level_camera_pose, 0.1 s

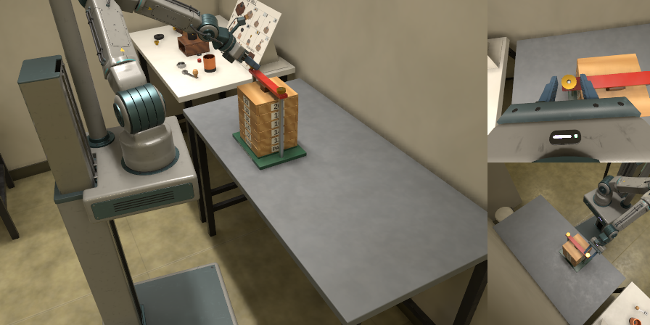R 1 655 1492, 64 71 28, 40 0 -92, 44. Base. Camera 950, -3 59 81, 100 5 0
R500664623564571528540500408044 B500500500

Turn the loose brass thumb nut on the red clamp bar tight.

R500664623559576526540501408044
